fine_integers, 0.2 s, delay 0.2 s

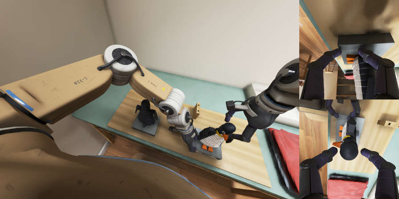R 330 -206 1009, 0 1 -100, 99 13 0, 48, tips 0 -33 146, 0 32 146. L 294 -141 835, 0 -54 -84, 100 -1 0, 34, tips 0 27 147, 0 -24 147. Base. Head 20 52. Camera 92 24 1364, 58 21 -79, 34 -94 0
33035,-20550,100883,-20723,-23565,-124,4822,0,-3263,14621,0,3218,14610,29411,-14088,83546,19053,18952,-5577,3366,0,2670,14707,0,-2356,14662,0,0,0,3506,9069

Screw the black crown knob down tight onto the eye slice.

33067,-20630,101075,-19765,-24350,-118,4871,0,-3333,14551,0,3157,14634,29481,-14043,83396,19066,18979,-5582,3440,0,2797,14700,0,-2349,14632,0,-2,1,3479,9073
